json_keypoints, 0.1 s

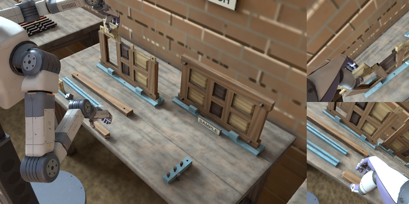R 281 -231 53, 2 13 -99, 99 -16 0, 46, tips 15 17 125, 21 77 125, 4 77 126, -12 78 122, -27 80 109. L 689 -16 294, -8 2 -100, -94 34 8, 12, tips 15 -30 124, 20 -58 125, 4 -57 125, -12 -55 122, -27 -54 109. Base. Camera -447 -1008 1098, 63 40 -66, 55 -84 1
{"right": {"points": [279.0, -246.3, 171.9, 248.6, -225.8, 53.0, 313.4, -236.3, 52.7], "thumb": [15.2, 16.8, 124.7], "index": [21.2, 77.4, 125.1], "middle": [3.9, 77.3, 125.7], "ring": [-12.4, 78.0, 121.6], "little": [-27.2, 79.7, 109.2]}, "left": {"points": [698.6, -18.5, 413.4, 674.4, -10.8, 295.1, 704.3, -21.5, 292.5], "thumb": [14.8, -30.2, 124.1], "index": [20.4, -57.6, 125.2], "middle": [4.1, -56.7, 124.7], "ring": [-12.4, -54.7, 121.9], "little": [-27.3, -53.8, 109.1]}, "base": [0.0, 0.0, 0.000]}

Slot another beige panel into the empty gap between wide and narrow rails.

{"right": {"points": [278.9, -246.3, 171.9, 248.5, -225.8, 53.0, 313.2, -236.3, 52.8], "thumb": [15.3, 16.5, 124.8], "index": [21.2, 77.1, 125.3], "little": [-27.2, 80.2, 109.2]}, "left": {"points": [698.6, -18.5, 409.4, 680.0, -12.8, 290.6, 698.7, -19.5, 289.0], "thumb": [12.6, -49.4, 117.8], "index": [20.0, -46.5, 121.1], "middle": [4.8, -52.4, 122.7], "ring": [-11.8, -51.4, 120.2], "little": [-27.3, -53.7, 109.1]}, "base": [0.0, -0.1, 0.000]}
